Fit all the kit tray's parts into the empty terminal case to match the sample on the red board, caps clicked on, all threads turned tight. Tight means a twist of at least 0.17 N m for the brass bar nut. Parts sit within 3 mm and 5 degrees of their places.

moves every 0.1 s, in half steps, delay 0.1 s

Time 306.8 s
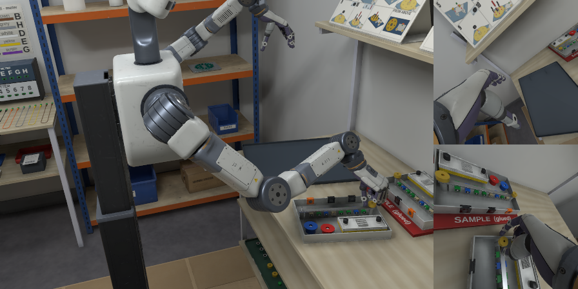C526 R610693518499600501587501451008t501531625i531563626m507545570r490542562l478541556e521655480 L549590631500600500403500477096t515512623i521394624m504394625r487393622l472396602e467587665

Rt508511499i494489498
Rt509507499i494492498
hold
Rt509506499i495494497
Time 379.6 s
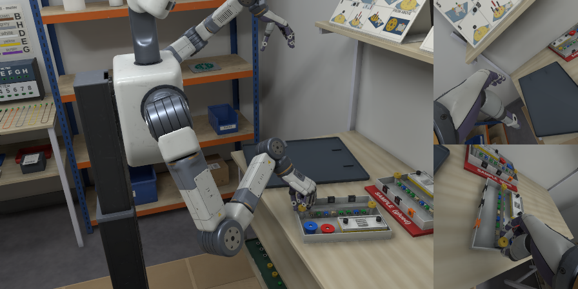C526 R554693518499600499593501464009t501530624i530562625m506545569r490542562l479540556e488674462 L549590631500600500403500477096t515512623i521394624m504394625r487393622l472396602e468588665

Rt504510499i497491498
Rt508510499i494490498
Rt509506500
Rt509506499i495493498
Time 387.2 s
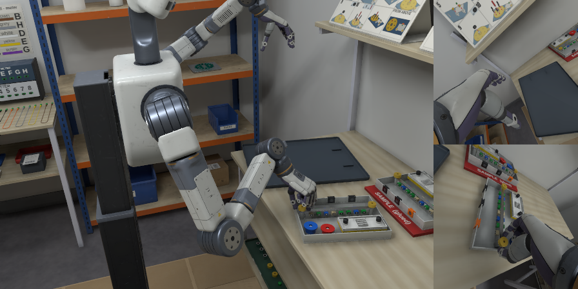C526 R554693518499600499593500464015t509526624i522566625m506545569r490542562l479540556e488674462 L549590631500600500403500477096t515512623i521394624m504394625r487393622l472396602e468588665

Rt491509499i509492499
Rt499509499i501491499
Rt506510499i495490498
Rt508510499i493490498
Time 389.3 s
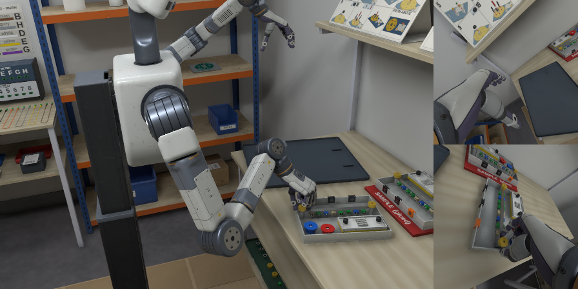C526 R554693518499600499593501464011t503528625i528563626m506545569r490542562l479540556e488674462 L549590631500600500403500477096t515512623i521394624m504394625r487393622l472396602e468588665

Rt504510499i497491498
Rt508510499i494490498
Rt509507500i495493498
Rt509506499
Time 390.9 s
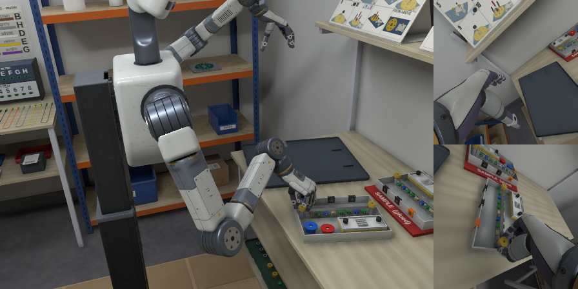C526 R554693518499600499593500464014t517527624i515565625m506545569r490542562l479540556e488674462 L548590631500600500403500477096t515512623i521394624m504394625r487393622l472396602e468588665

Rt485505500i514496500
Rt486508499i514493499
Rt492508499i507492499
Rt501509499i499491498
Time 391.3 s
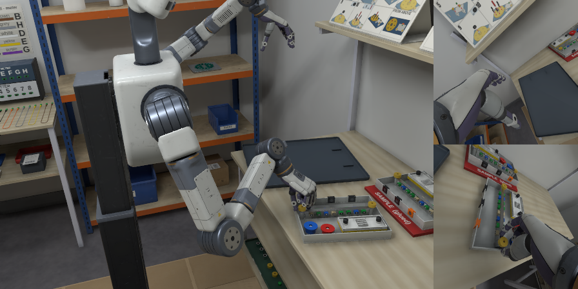C526 R554693518499600499593500464010t503529624i529563625m506545569r490542562l479540556e488674462 L549590631500600500403500477096t515512623i521394624m504394625r487393622l472396602e468588665

Rt507510499i494490498
Rt508510499i494491498
Rt509506500i495493499
Ri495494498
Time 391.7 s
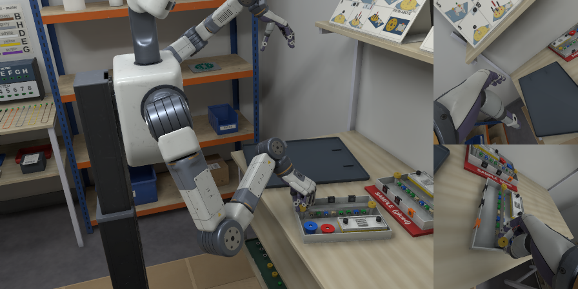C526 R554693518499600499593500464001t502535624i528557625m506545569r490542562l479540556e488674462 L548590631500600500403500477096t515512623i521394624m504394625r487393622l472396602e468588665

Rt510506499i495494497
R500502500t511506498i494494496
Rt512506498i494494497
Rt512507497i493493497
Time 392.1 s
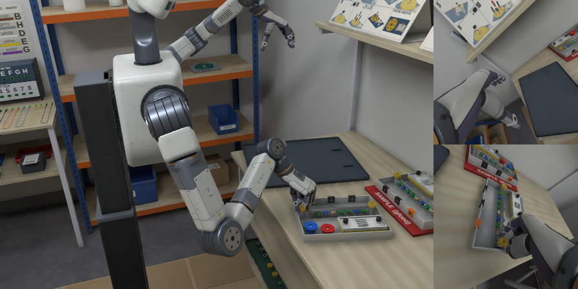C526 R554693518499600499593500464006t505532624i524560625m506545569r490542562l479540556e488675462 L549590631500600500403500477096t515512623i521394624m504394625r487393622l472396602e468588665

Rt511509497i494492497
Rt510510497
Rt508511497
Rt504499500i499502500
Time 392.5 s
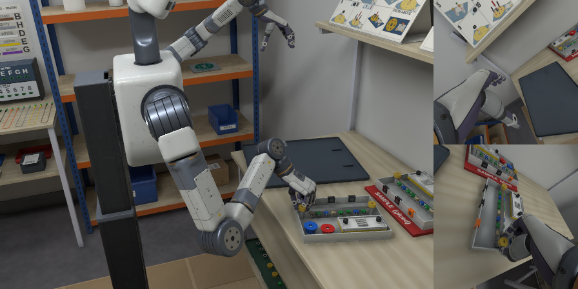C526 R554693518499600499593500464010t514529624i516562625m506545569r490542562l479540556e488675462 L549590631500600500403500477096t515512623i521394624m504394625r487393622l472396602e468588665

Rt503496500i499505500
Rt500496500i501504500
Rt493498500i506502500
Rt487503500i512498500
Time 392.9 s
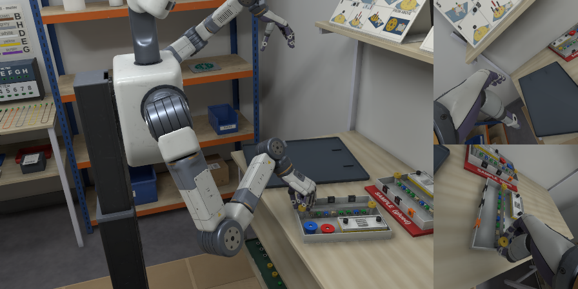C526 R554693518499600499593500464015t517526624i516566625m506545569r490542562l479540556e488675462 L549590631500600500403500477096t515512623i521394624m504394625r487393622l472396602e468588665

Rt485507500i514494500
Rt490508500i510492500
Rt497509499i502492499
Rt505510499i496490498
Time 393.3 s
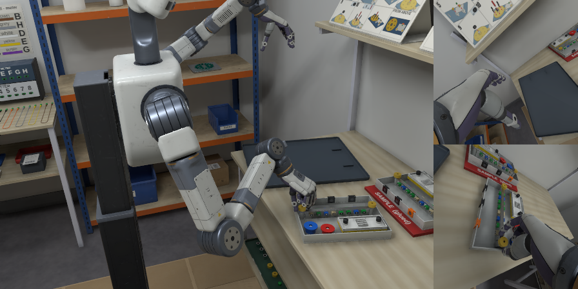C526 R554693518499600499593501464008t501530624i531562625m506545569r490542562l479540556e488675462 L549590631500600500403500477096t515512623i521394624m504394625r487393622l472396602e468588665

Rt508510498i494490497
Rt509506500i495493498
Rt509506499
Rt509506499i495494498
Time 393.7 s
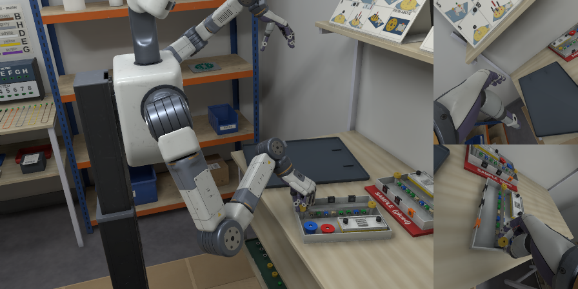C526 R554693518499600499593500464002t503534624i529557625m506545569r490542562l479540556e488675462 L548590631500600500403500477096t515512623i521394624m504394625r487393622l472396602e468588665

Rt510506498i494494497
Rt511506498i493494497
Rt512507498i493493497
Rt512508498i494492497
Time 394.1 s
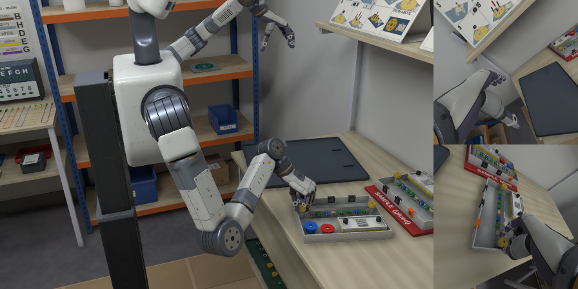C526 R554693518499600499593500464006t506531624i524560625m506545569r490542562l479540556e488675462 L549590631500600500403500477096t515512623i521394624m504394625r487393622l472396602e468588665

Rt511510497i495491497
hold
Rt504500499i498501499
Rt502497500i499504500
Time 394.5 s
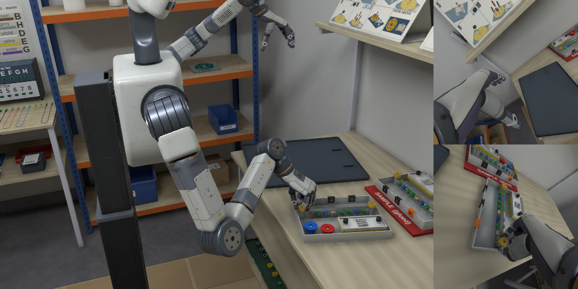C526 R554693518499600499593500464010t515529624i516563626m506545569r490542562l479540556e488675462 L549590631500600500403500477096t515512623i521394624m504394625r487393622l472396602e468588665

Rt501496500i500504500
Rt496498500i504503500
Rt489501500i510500500
Rt485505500i514495500
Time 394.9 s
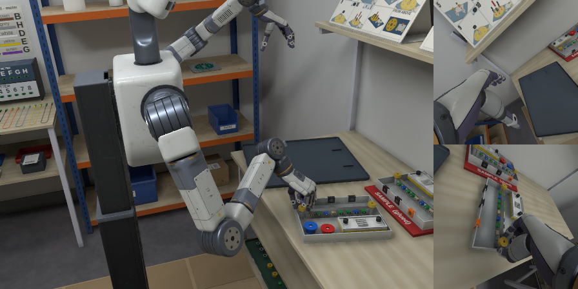C526 R554693518499600499593500464015t516525624i516566625m506545569r490542562l479540556e488675462 L549590631500600500403500477096t515512623i521394624m504394625r487393622l472396602e468588665

Rt486508500i512493500
Rt494508499i505492499
Rt502510499i498491498
Rt508510499i494490498
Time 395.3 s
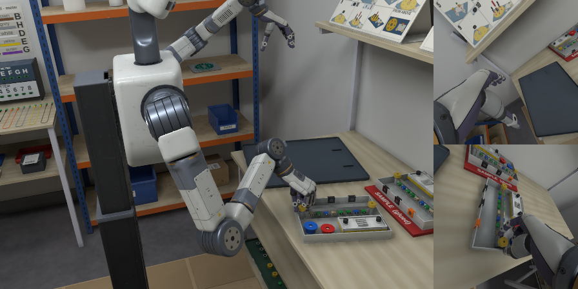C526 R554693518499600499593500464004t500533624i530559625m506545569r490542562l479540556e488675462 L549590631500600500403500477096t515512623i521394624m504394625r487393622l472396602e468588665

Rt510507500
hold
Rt509506499i495493497
Rt510506498i495494497
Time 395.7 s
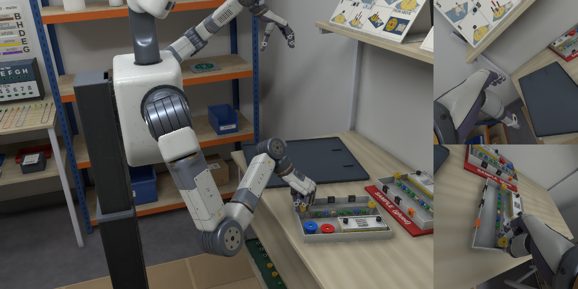C526 R554693518499600499593500464002t503534624i528558626m506545569r490542562l479540556e488674462 L548590631500600500403500477096t515512623i521394624m504394625r487393622l472396602e468588665

Rt511506498i494494497
Rt512507498i494494497
Rt512508498i493493497
Rt512509497i494492497
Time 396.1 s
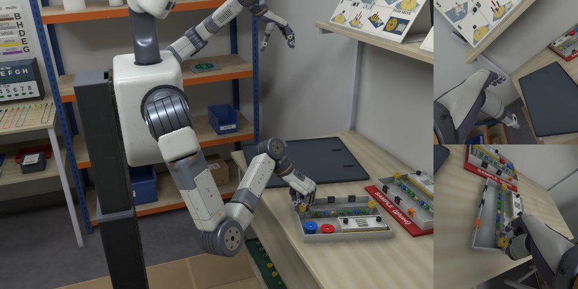C526 R554693518499600499593500464007t506531624i523561626m506545569r490542562l479540556e488675462 L549590631500600500403500477096t515512623i521394624m504394625r487393622l472396602e468588665

Rt510510497
Rt505500499i497500499
Rt503498500i498503500
Rt502496500i499505500
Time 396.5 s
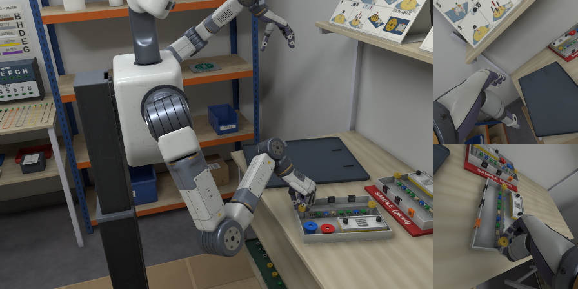C526 R554693518499600499593500464011t515528624i516563625m506545569r490542562l479540556e488675462 L549590631500600500403500477096t515512623i521394624m504394625r487393622l472396602e468588665

Rt499497500i502503500
Rt492499500i508501500
Rt486504500i513496500
Rt485507500i514493500
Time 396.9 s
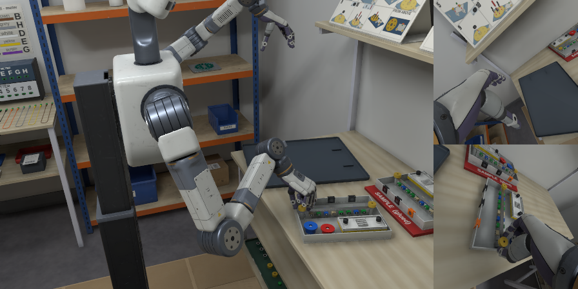C526 R554693518499600499593500464016t514525624i518567625m506545569r490542562l479540556e488675462 L549590631500600500403500477096t515512623i521394624m504394625r487393622l472396602e468588665

Rt491508499i508492499
Rt499509499i500492499
Rt506510499i495490498
Rt508510499i494490498
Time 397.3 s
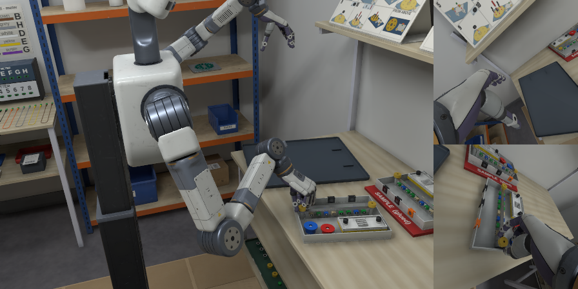C526 R554693518499600499593500464004t500533624i530558625m506545569r490542562l479540556e488675462 L549590631500600500403500477096t515512623i521394624m504394625r487393622l472396602e468588665

Rt509506500i495493498
Rt509506499
Rt510506499i495494497
Rt510506498i494494497
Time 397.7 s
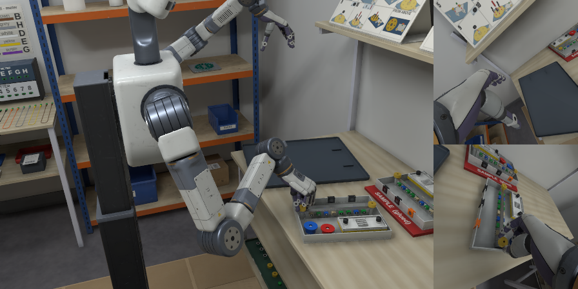C526 R554693518499600499593500464003t503534624i527558626m506545569r490542562l479540556e488675462 L549590631500600500403500477096t515512623i521394624m504394625r487393622l472396602e468588665

Rt511506498i493494497
Rt512507498i494493497
Rt512509497i495492496
Rt511510497i496491497
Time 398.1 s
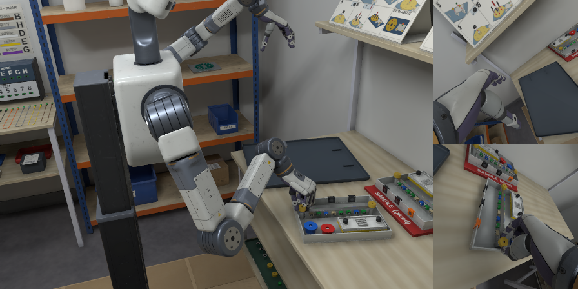C526 R554693518499600499593500464008t508530624i521561626m506545569r490542562l479540556e488675462 L549590631500600500403500477096t515512623i521394624m504394625r487393622l472396602e468588665

hold
Rt504499500i497501500
Rt502496500i498504500
Rt500496500i499504500
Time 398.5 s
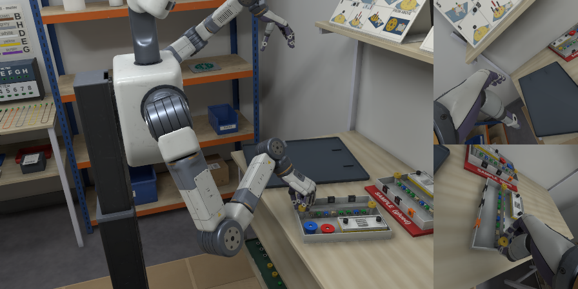C526 R554693518499600499593500464010t516529624i516563626m506545569r490542562l479540556e488675462 L548590631500600500403500477096t515512623i521394624m504394625r487393622l472396602e468588665

Rt495498500i505503500
Rt488502500i511499500
Rt485506500i515494500
Rt488508499i511492499
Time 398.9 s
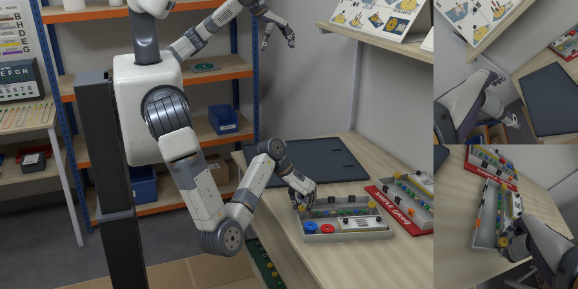C526 R554693518499600499593500464015t511525624i520567626m506545569r490542562l479540556e488675462 L549590631500600500403500477096t515512623i521394624m504394625r487393622l472396602e468588665

Rt496509499i504492499
Rt504510499i497491498
Rt508510499i494490497
Rt509507500i495493498
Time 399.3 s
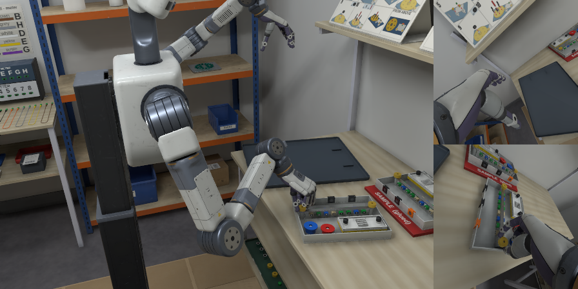C526 R554693518499600499593501464002t501534624i530558625m506545569r490542562l479540556e488675462 L549590631500600500403500477096t515512623i521394624m504394625r487393622l472396602e468588665

Rt509506500
Rt509506499i495494498
Rt510506498i494494497
Rt511506498i494494497
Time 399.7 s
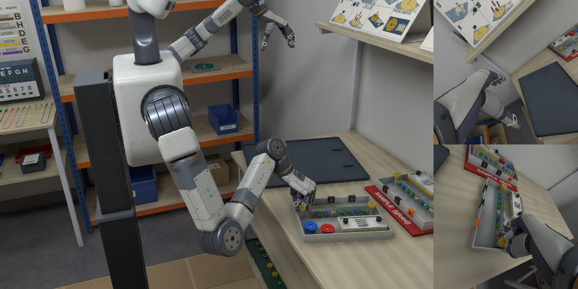C526 R554693518499600499593500464004t504533624i526559625m506545569r490542562l479540556e488675462 L548590631500600500403500477096t515512623i521394624m504394625r487393622l472396602e468588665

R500502500t512507498i494493497
Rt512508497i494492497
Rt511509497i494492497
Rt510510497
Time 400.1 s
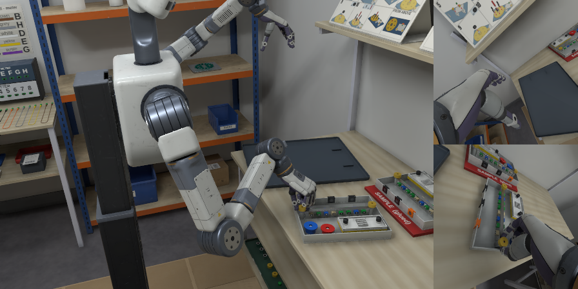C526 R554693518499600499593500464010t512529624i518562625m506545569r490542562l479540556e488675462 L549590631500600500403500477096t515512623i521394624m504394625r487393622l472396602e468588665

Rt505500500i498501500
Rt503498500i499503500
Rt501496500i499504500
Rt497497500i502503500
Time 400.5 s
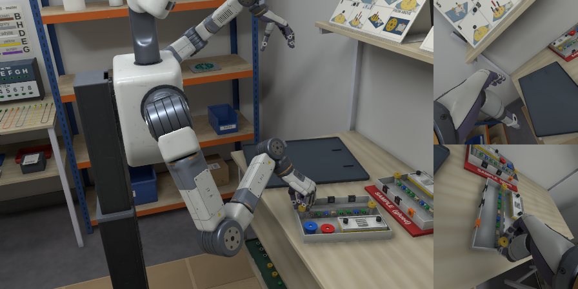C526 R554693518499600499593500464013t516527624i515565625m506545569r490542562l479540556e488675462 L548590631500600500403500477096t515512623i521394624m504394625r487393622l472396602e468588665

Rt491500500i509501500
Rt485504500i514496500
Rt486508500i514493500
Rt492508499i507492499
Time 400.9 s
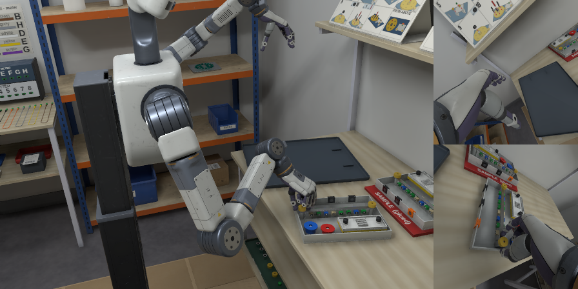C526 R554694518499600499593500464012t505527624i526564625m506545569r490542562l479540556e488675462 L549590631500600500403500477096t515512623i521394624m504394625r487393622l472396602e468588665

Rt501509499i499491498
Rt507510499i494490498
Rt508510499i494491498
Rt509506499i495493498
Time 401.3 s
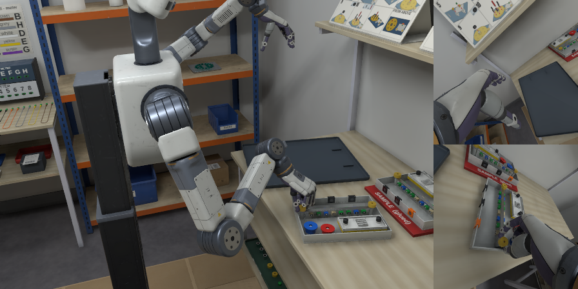C526 R554694518499600499593500464002t502534624i529557625m506545569r490542562l479540556e488675462 L549590631500600500403500477096t515512623i521394624m504394625r487393622l472396602e468588665

Rt509506499i495494497
Rt510506499i495494497
Rt510506498i494494497
Rt511507498i494494497
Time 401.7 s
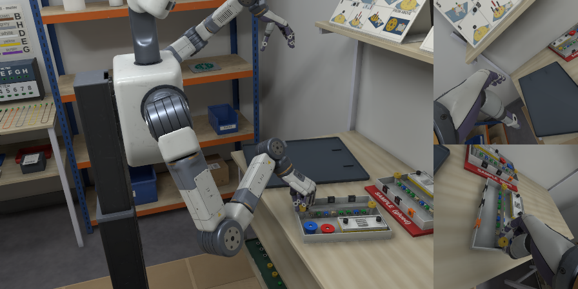C526 R554694518499600499593500464004t504533624i526559625m506545569r490542562l479540556e488675462 L549590631500600500403500477096t515512623i521394624m504394625r487393622l472396602e468588665

Rt512507498i494493497
Rt512509497i495492497
Ri496491497
Rt508510497
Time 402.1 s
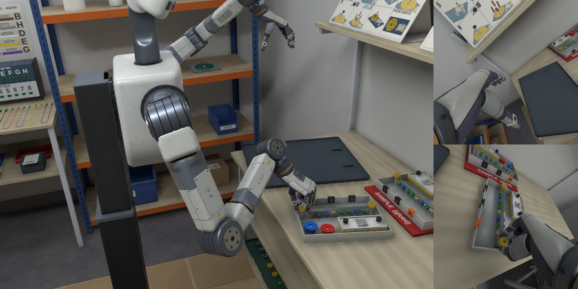C526 R554694518499600499593500464009t512529624i518562625m506545569r490542562l479540556e488675462 L549590631500600500403500477096t515512623i521394624m504394625r487393622l472396602e468588665

Rt504507498i499494498
Rt503500499i499501499
Rt502496500i499505500
hold
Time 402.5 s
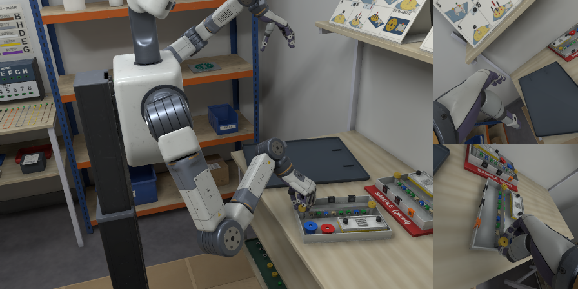C526 R554694518499600499593500464011t515528624i516564625m506545569r490542562l479540556e488675462 L549590631500600500403500477096t515512623i521394624m504394625r487393622l472396602e468588665

hold
Rt499499500i500501500
Ri501501500
Rt500501500i499500500
Rt500500501i500501500m500500502r500499502l500500501
Ri499501500r500498504l500499503
Rm500500502
Rt500499500i500502500m500500502r500500502
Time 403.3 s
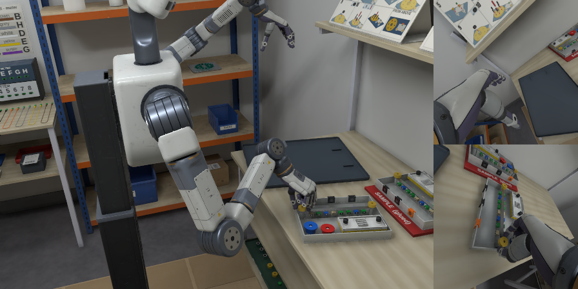C526 R554694518499600499593500464016t515525625i515568625m507545571r490540565l479540558e488675462 L549590631500600500403500477096t515512623i521394624m504394625r487393622l472396602e468588665

R500498500
R500494500
R500488500m500499501
R500480500
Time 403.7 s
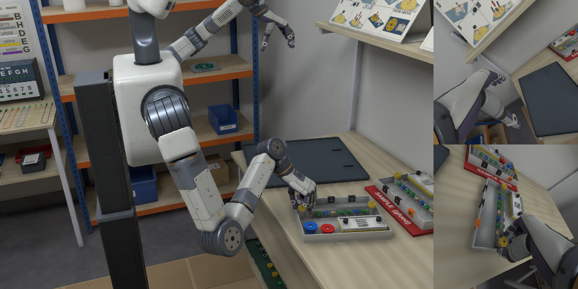C526 R554693518499600499593500464018t515524625i515570625m507545573r490540566l479539559e488675462 L549590631500600500403500477096t515512623i521394624m504394625r487393622l472396602e468588665

R500472500m500499501
R500462500
R500452500
R500450500
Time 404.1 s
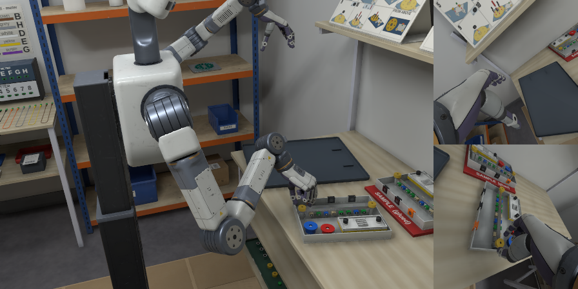C526 R554687518499600499593500464017t515524625i515570625m507543574r490540566l479539559e491674464 L549590631500600500403500477096t515512623i521394624m504394625r487393622l472396602e468588665

R500456500
R500468500
R500484500
hold
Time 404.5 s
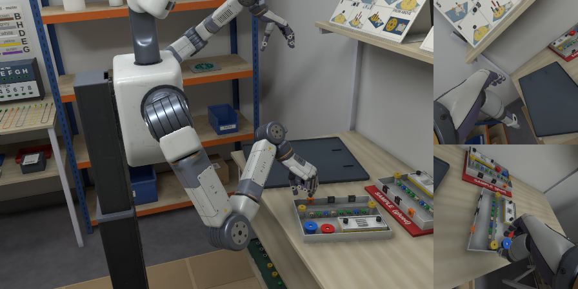C526 R554679518499600499593500464017t515524625i515570625m507543574r490540566l479539559e494673466 L549590631500600500403500477096t515512623i521394624m504394625r487393622l472396602e468588665

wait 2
Rt500498500i500502501m500500501
Rt499491501i501511502m499501510
Rt499478502i501522502m498509532
Rt500470499i504529499m498541547
